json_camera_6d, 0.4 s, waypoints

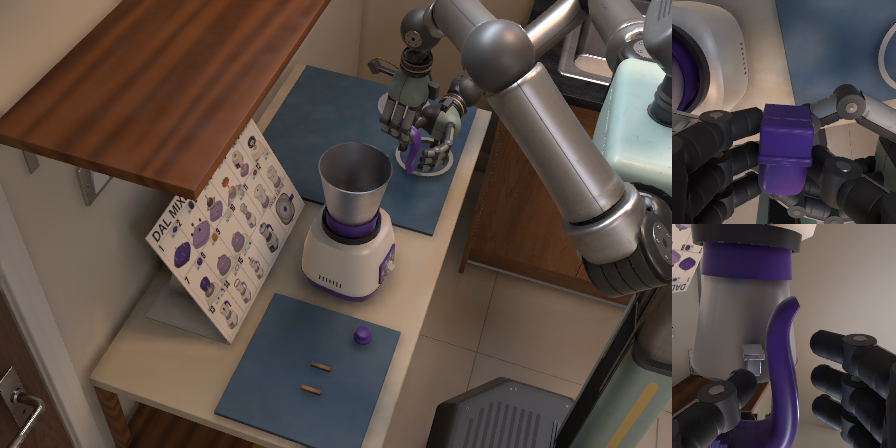R 164 -150 1553, -55 64 -54, 83 52 -23, 33, tips 0 -26 145, 23 25 147, 0 24 147, -23 24 147. L 140 -195 1513, -5 65 76, 58 -60 56, 23, tips 0 21 144, 23 -20 146, 0 -20 146, -23 -19 146. Base. Camera 1291, 5 -67 -74
{"right": {"position": [0.164, -0.150, 1.553], "rotation": [-0.130, 0.567, 0.813, 0.827, 0.515, -0.227], "gripper": 0.033, "thumb": [0.000, -0.026, 0.145], "index": [0.023, 0.025, 0.147], "middle": [0.000, 0.024, 0.147], "ring": [-0.023, 0.024, 0.147]}, "left": {"position": [0.140, -0.195, 1.513], "rotation": [-0.815, -0.467, 0.343, 0.576, -0.598, 0.557], "gripper": 0.023, "thumb": [0.000, 0.021, 0.144], "index": [0.023, -0.020, 0.146], "middle": [0.000, -0.020, 0.146], "ring": [-0.023, -0.019, 0.146]}, "base": [0.000, 0.000, 0.000]}

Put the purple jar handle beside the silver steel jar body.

{"right": {"position": [0.187, -0.177, 1.576], "rotation": [-0.088, 0.599, 0.796, 0.826, 0.490, -0.277], "gripper": 0.034, "thumb": [0.000, -0.027, 0.145], "index": [0.023, 0.025, 0.147], "middle": [0.000, 0.024, 0.147], "ring": [-0.023, 0.025, 0.147]}, "left": {"position": [0.140, -0.196, 1.512], "rotation": [-0.820, -0.461, 0.338, 0.569, -0.602, 0.560], "gripper": 0.009, "thumb": [0.000, -0.008, 0.130], "index": [0.023, -0.004, 0.140], "middle": [0.000, -0.001, 0.140], "ring": [-0.023, -0.003, 0.140]}, "base": [0.000, 0.000, 0.000]}
